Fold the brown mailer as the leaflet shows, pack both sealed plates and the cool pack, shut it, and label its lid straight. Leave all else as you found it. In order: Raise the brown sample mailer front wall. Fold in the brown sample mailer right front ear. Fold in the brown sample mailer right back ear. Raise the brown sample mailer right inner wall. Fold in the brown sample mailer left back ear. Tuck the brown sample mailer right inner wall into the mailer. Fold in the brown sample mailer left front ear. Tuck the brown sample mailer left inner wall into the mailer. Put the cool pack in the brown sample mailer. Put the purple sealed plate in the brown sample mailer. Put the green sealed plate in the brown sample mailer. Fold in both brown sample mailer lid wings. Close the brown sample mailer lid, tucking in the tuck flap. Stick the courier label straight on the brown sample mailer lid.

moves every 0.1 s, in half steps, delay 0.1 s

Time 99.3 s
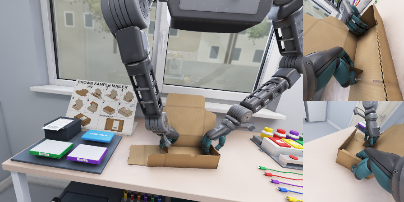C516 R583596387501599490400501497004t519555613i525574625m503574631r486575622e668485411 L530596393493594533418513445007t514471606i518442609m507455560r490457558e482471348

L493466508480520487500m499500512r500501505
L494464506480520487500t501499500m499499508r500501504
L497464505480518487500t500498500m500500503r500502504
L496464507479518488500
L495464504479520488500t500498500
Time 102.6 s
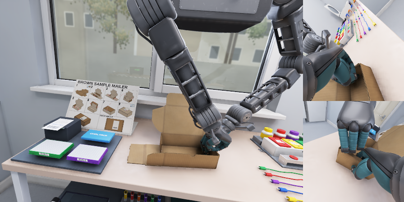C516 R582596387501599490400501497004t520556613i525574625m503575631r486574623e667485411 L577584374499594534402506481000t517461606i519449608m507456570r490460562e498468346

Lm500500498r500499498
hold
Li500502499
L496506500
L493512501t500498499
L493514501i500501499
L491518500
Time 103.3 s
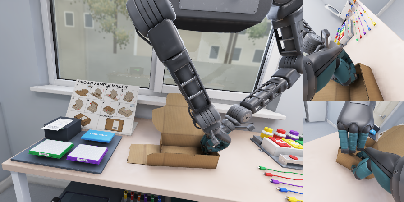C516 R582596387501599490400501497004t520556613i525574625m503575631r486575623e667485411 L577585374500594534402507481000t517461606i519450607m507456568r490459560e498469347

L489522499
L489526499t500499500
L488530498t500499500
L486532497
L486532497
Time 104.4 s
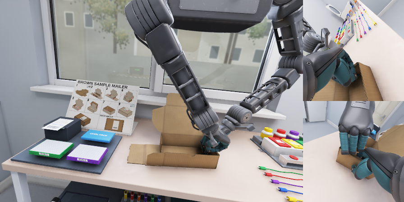C516 R583597387501599489400501497004t520557612i525575625m503575631r486575623e667485411 L577586375501594533402508480000t518461604i520449603m507456568r490459560e497471348

L477478503t500504501i499494502m500500503r500501503e482482488
L460458505503494499500t500509502i498488502m500500505r500501505
L444448501498484495500t500509501i498488502m500500506
L431464496497476489500r500500503
L423488494498470487500
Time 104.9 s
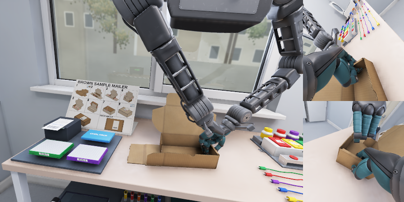C516 R583597387502599490400501497004t520557612i525575625m503576631r486575623e668485411 L568577375499595533404509472007t517469607i518437608m507457574r490460565e489464343

L416500494496466486500e414512523
L419502494496466486500t500499500i500501500e414516532
L415504492495466488500e424510529
L417504488495466488500e439502523
L418504491496466486500e443504528
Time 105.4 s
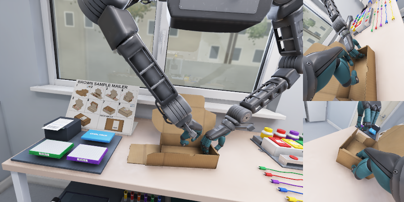C516 R583597387501599490400501497004t520557612i525575625m503575631r486575623e667485411 L545577372502596528419518444008t517470606i518436608m507457575r490460566e467465348

L418502491496468486500e441508536
L418502491496468486500e444510540
L418504491495466488500e450510541
L419504489493466487500e454510541
L417506488495468488500e466504529
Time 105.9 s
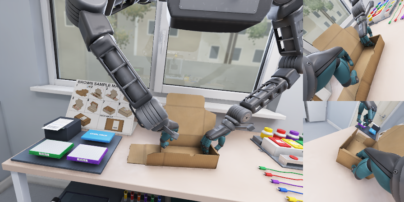C516 R583597387501599490400501497004t520557612i525575625m503576631r486575623e667485411 L523577369506597524443523422008t517470606i518436608m507457575r490460566e452467357

L418514491495470488500e481502517
L428526494497472489500e494506510
L452544501498482495500
L478556502498494499500
L494558503
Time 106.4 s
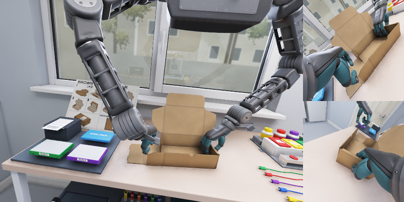C516 R583597387501599490400501497004t520557612i525575625m503575631r486575623e668485411 L506585367509597523464525410008t517470606i518436608m507457575r490460566e448469362

L498552503
L501530503
L499510502
hold
hold
Lt500496500i500505500
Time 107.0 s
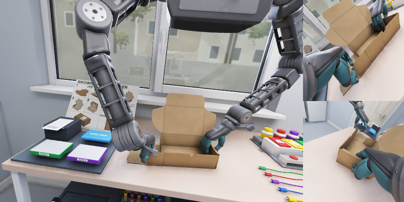C516 R583597387501599489400501497004t520557612i525575625m503575631r486575623e667485411 L506593368509597523463525410008t517470606i518436608m507457575r490460566e454476364

hold
Lt500496500i500505500
Lt500497500i501505500
Li501505500
Lt500503500i501505500
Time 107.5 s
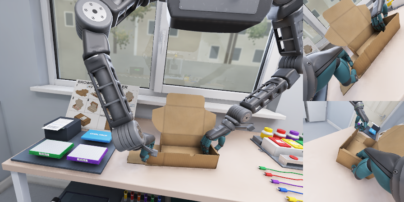C516 R583597387501599489400501497004t520557612i525575625m503575631r486575623e667485411 L506593368509597523463524410001t517465607i519443608m507457575r490460566e454476364

Li500505500
Lt500499498i500502498m500500499r500500499
Lt501493497i501504497m500500497r500500497
Lt500496500i500501500m499500500r500501500
Lt500499500i500502500r500500501
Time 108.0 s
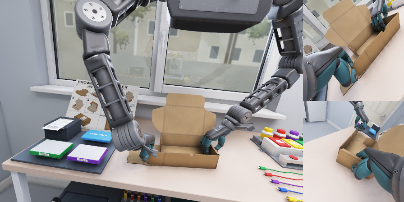C516 R582597387501599489400501497004t520557612i525575625m503575631r486575623e667485411 L506593368509597523463524410000t517465606i519448607m507456573r490460564e454476364

Lt501497498i501506497m500500499r500500499
Lt501493496i502509494m500500497r500500497
Lt501492496r500500497
Lt501491496i502510495m500500497r500500497
Lm500500497r500500497
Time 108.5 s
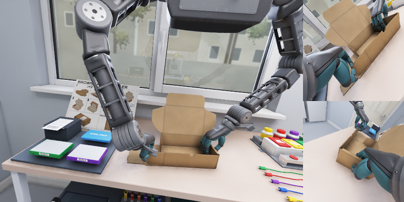C516 R582597387501599489400501497004t520557612i525575625m503575631r486575623e667485411 L506593368509597523463524410000t517465606i519449607m506457571r490460563e454476364

Lm500500497
Li502509494m500500497r500499497
L500502500500502500500
L507500508500516500500m500500497r500499497
L514500519500532500500
L521500528500540500500m500500497r500499498
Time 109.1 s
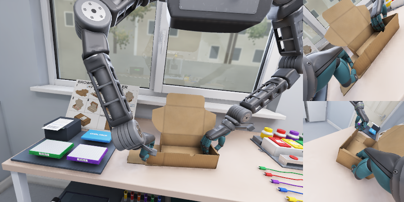C516 R582597387501599490400501497004t520557612i525575625m503575631r486575623e668485411 L506593369510597522459524412000t517465606i519449608m506456566r490459558e453476365

L527500526500544500500
L528500527501544498500
L528498527499544497500m500499499r500499499
L530498524498544499500
L529498521500544500500
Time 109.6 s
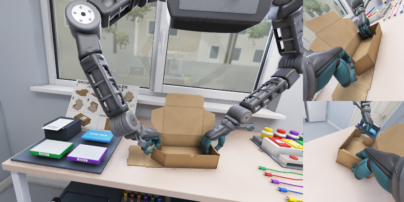C516 R582597387501599490400501497004t520557612i525575625m503576631r486576623e667485411 L512593376517597516429524433000t516465606i519450607m506456563r490458556e443476374

L530498517500542500500t502494498i501505497
L532498513501542498500t503497499i501503499m500499500
L534500510501542498500i501503498r500500501
L533500507500542500500
L535498503500542500500m500500501
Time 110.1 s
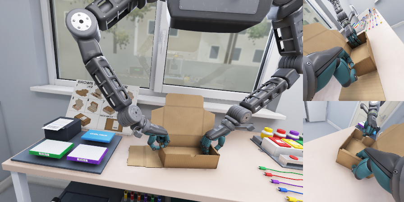C516 R582597387501599490400501497004t520557612i525575625m503576631r486576623e667486411 L520592380522597509409524466000t517465606i520450607m506455563r490457555e438478385

L531500501500538500500t502496498
L518500501500522500500t502494497i500504497
Lt502493497i501505497m500500499
Lt502492496i501506496
Li501507496
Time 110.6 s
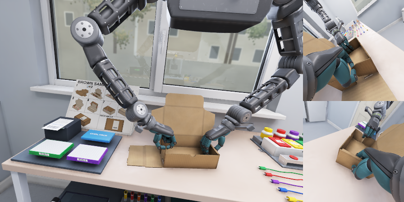C516 R582597387501599490400501497004t520557612i525575625m503576631r486576623e667486411 L526593380523597503403523490000t517465606i520450607m506455564r490457556e437481392

Lt502495497i499505497r500500499
L502498501499500497500t501496498
L512496500499504493500t501498499i501501499r500499500
L522494498501508487500t500501500i501499500r500500501
L526494494500508484500t500503499i501497500
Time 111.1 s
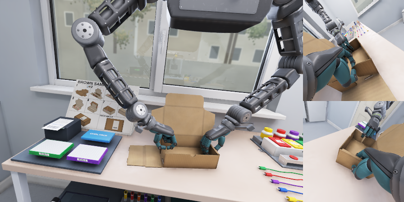C516 R582597387501599490400501497004t520557612i525575625m503576631r486576623e667486411 L527592380526597503404526491000t517465607i522450608m506455563r490457556e438482394

L523496492500508484500t500505499i501495500
L523496488500510484500t499516500i500479500m500501505r500502504
L521496487500510484500t497522504i497475500m500502507r500502506
L520496484500508484500t497521504i495480500m500501508r500502507
L516496484500510484500t497515502i496490500m500500506r500501505e521518528
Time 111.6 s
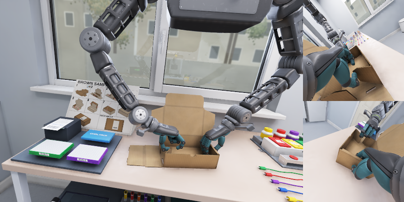C516 R582597387501599490400501497004t520557612i525575625m503576631r486576623e667486411 L534591378540592500408540499021t516480608i523432608m506456567r490459560e441487403

L517496482500510484500i496497499m500500505r500501504e522518526
L516496484500510484500t499503500e522518522
L513496480499508486500t500499500i498500499
L511496481499508486500t502498500
L509496480497510485500t503497501i499500500
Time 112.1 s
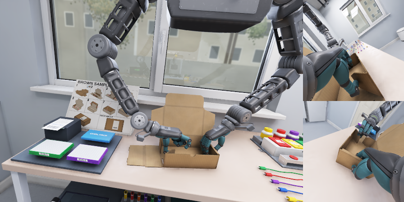C516 R582597387501599490400501497004t520557612i525575625m503576631r486576623e667485411 L539589373553585496415553507041t512495610i517422607m506457574r490460566e447491408

L506494481497510485500t503495501
L504494489499506490500t503495502
L504494497499500497500t502496501
L488494518500492500500t502497501
L469490535500488500500t501497501
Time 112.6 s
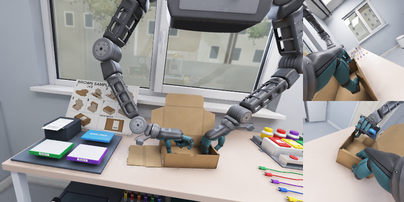C516 R582597387501599490400501497004t520557612i525575625m503576631r486576623e667485411 L541588369561579492422561511035t515490612i516422607m506457574r490460566e450494410

L463470534500488500500
L466450524500492500500t500498500
L461450513500496504500
L452466512501498510500t499499498
L444494510500496516500t500497495
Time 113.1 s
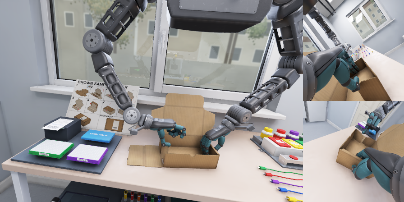C516 R582597387501599490400501497004t520557612i525575625m503576631r486576623e667485411 L532579376560580496420560504032t516487612i516422607m506457574r490460566e438485412

L438516513500494521500
L435526514500494521500
L435528514500496521500e482480504
L435530514500496521500e485482503
L433530513501494523500e483480497
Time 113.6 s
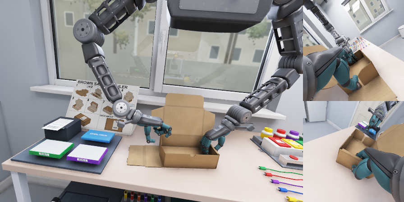C516 R582597387501599490400501497004t520557612i525575625m503576631r486576623e667485411 L516582380545589499411545501029t516484607i516422607m506457574r490460566e430477411

L434528511501494523500
L436528512499494522500
L435530514499496522500
L435530514499496522500
L440532513501496519500
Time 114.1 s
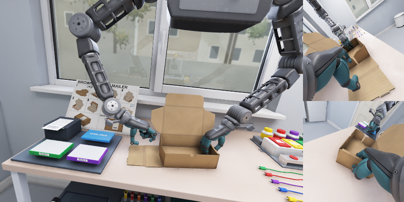C516 R582597387501599490400501497004t520557612i525575625m503576631r486576623e667485411 L498590383526597500404526496029t516484607i516422607m506457574r490460566e426472410

L451536509502496517500
L470542504500496512500
L487544502
L496530503
hold
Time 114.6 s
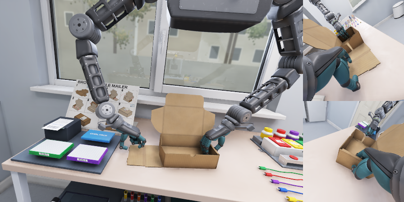C516 R582597387501599490400501497004t520557612i525575625m503576631r486576623e667485411 L487601385514599501401514493029t516484607i516422607m506457574r490460566e428475409

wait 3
L500500500
hold
L503502499
hold
L502504501
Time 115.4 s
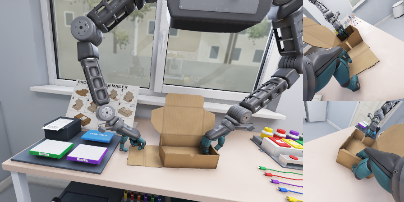C516 R582597387501599490400501497004t520557612i525575625m503576631r486576623e667485411 L487602385514599501401514493029t516484607i516422607m506457574r490460566e429476409

hold
L502502501
L500502500
L503504499
L507504499
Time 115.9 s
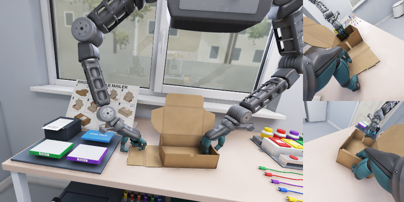C516 R582597387501599490400501497004t520557612i525575625m503576631r486576623e667485411 L488603386514599501401514493029t516484607i516422607m506457574r490460566e430477409

L511502501
L513502501
L515502502
L515502502
Lt500499499
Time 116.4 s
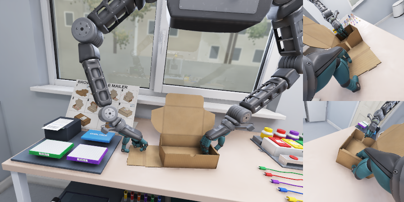C516 R582597387501599490400501497004t520557612i525575625m503576631r486576623e667485411 L489604386513599501401513493031t516485607i516422607m506457574r490460566e431478408

Lt500498499
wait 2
L515500502t500497499
L519500504
L519494504
L519484504t500496498
L520474502t499495498
L521468503
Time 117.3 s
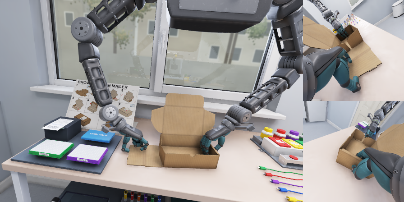C516 R582597387501599490400501497004t520557612i525575625m503576631r486576623e668485411 L490602386513599501401513494032t516486608i516422607m506457574r490460566e430477408

L529462502t499494497
L537458504
L544460504t499494496
L544466504t499494497
L508476502
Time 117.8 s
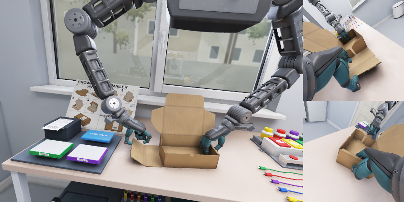C516 R582597387501599490400501497004t520557612i525575625m503576631r486576623e668485411 L494593386513599501401513493029t516484607i516422607m506457574r490460566e425470406

L469492501501500498500
L452524501t499500499
L460552498t499501500
L481564496t500504501
L497560498t501504502
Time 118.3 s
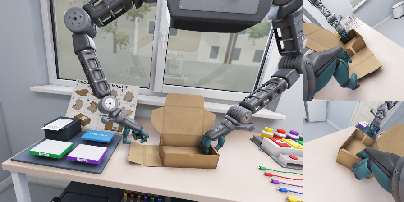C516 R582597387501599490400501497004t520557612i525575625m503576631r486576623e667485411 L489595386514599501401514493025t515480605i516422607m506457574r490460566e425470408

L512538500
L520512502
L522500501t500501500
L522496501
L520478502
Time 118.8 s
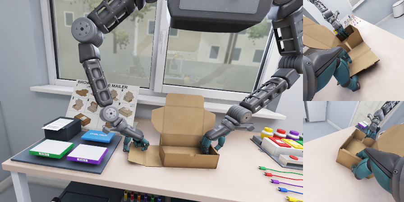C516 R582597387501599490400501497004t520557612i525575625m503576631r486576623e667485411 L492603386514599501401514494029t516484607i516422607m506457574r490460566e431478407

L514458503
L515440502e470462497
L521432503
L530430503
L537432503
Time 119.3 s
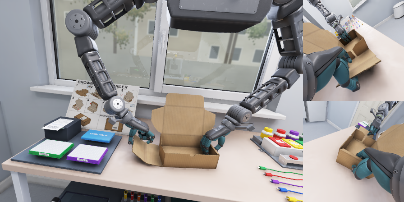C516 R582597387501599490400501497004t520557612i525575625m503576631r486576623e667485411 L497592386513599501401513493030t516484607i516422607m506457574r490460566e425470405

L549438502
L555444503
L563450503
L566458505
L571470505
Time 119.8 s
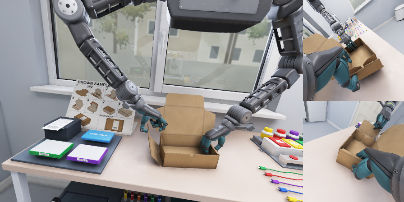C516 R582597387501599489400501497004t520557612i525575625m503576631r486576623e667485411 L511576387514599501401514493030t516484607i516422607m506457574r490460566e423462391

L568480506e559506398
L565490507
L559498505
L537500504
hold
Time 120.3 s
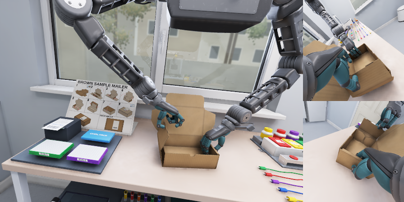C516 R582597387501599489400501497004t520557612i525575625m503576631r486576623e667486411 L530571388514599501401514493030t516484607i516422607m506457574r490460566e438465368

Lt500499500
hold
hold
hold
L473494499
L445488497
